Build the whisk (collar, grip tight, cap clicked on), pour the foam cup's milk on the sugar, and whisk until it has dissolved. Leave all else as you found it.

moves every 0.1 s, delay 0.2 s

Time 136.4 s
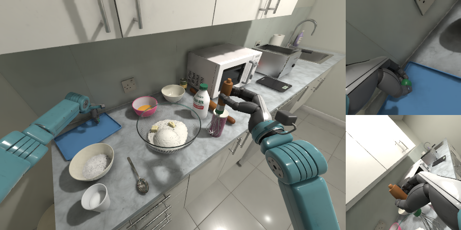C542 R539557336426500568568498574022t517532623i521569626m505569626e582611241 L392630391500600500542500409017t515471625i521439625m504439625e398574296 E512541

L547471466500524500500t501488497i499506498m500505498
L550475465499525500500t501487496i499507498m500506498
L550476466499525499500t501486496
L549476466499526499500
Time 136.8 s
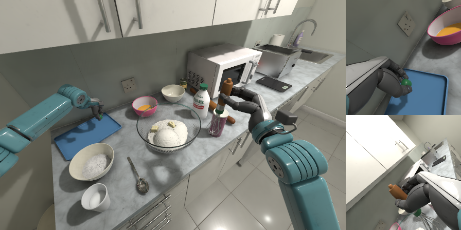C542 R539557336426500568568498574022t517532623i521569626m505569626e582611241 L409617380499600501514501401017t515471625i521439625m504439625e387572286 E512541

L549476465499526499500i500508497
L550475466499526499500
L550475466499525499500
L550475467500525500500e501493505
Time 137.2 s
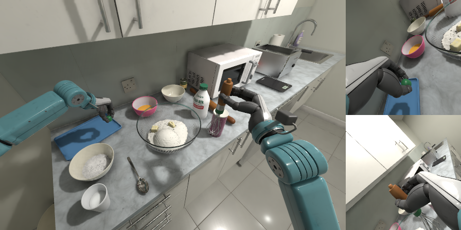C542 R539557336426500568568498574022t517532623i521569626m505569626e582611241 L432605364499600500473500404016t516471624i521440625m504439625e383569283 E512541

L550475466500526500500e505495509
Rt502527489 L550474466499526499500
L550475466499526499500
L550475467500526499500
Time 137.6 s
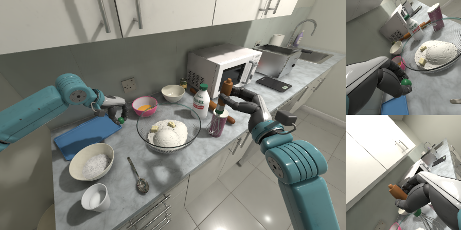C542 R539557336426500568568498574022t517532623i521569626m505569626e582611241 L450597351499600501444500417016t516471624i522440625m504439625e385567286 E512541

L550475467500525500500
L542478471499522500500
L530485480499515500500t501491498i499504499m500505498
L517492489499509499500
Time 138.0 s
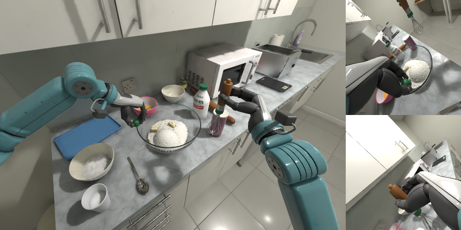C542 R539557336426500568568498574022t516532623i521569625m505569626e582611241 L471586337499600501418500443016t516471624i522440625m504439625e394568295 E512541

hold
L501499499i500505499
hold
hold
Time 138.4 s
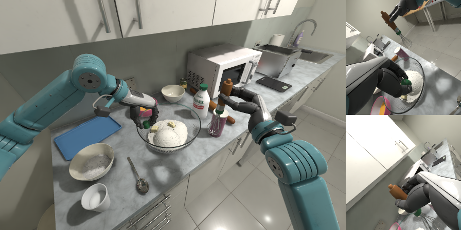C542 R539557336426500568568498574022t516532623i521569625m505569626e582611241 L477583333500600500412500453017t516471625i521439625m504439625e397568298 E512541

B500500501
B499499508
B498498520
B497496534
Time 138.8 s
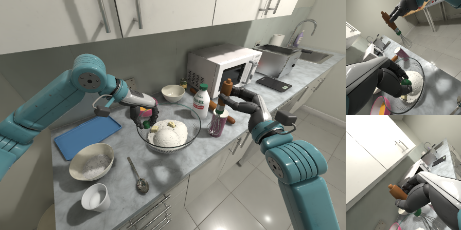C542 R539557336426500568568498574022t516532623i521569625m505569626e582611241 L477583333500600500412500452017t516471625i521439625m504439625e396568297 E512541

B495495547
B494493558
B493492565
B493492570
